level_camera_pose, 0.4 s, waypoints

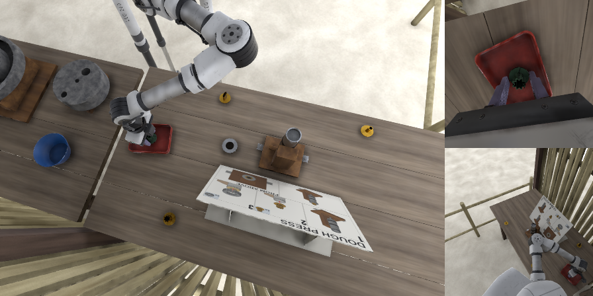R -318 871 305, 0 100 1, 25 0 97, 42. Base. Camera 901, -6 96 28, 100 6 0
R420718326500600501525500597042 B500500500

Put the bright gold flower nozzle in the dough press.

R421709324500600500524500597066
